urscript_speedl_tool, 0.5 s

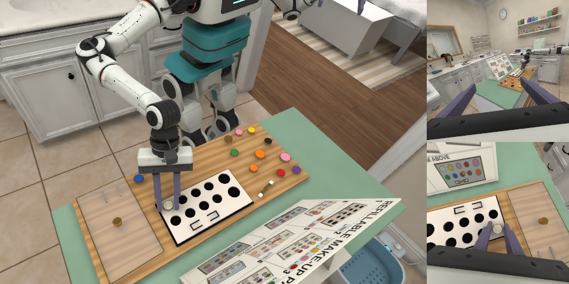R -55 665 325, 6 91 -41, -99 0 -14, 33. L 493 367 976, -28 19 -94, -96 2 29, 128. Base. Camera 706, 8 76 64, 99 -10 0

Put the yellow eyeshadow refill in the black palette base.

speedl(in_tool([0.004, -0.031, -0.079, 0.03, 0.00, -0.07]), a=5) # right
rq_move(171) # right
speedl(in_tool([0.000, 0.000, 0.000, 0.00, 0.00, 0.00]), a=5) # left
rq_move(0) # left
set_base([0.000, 0.000, 0.000])
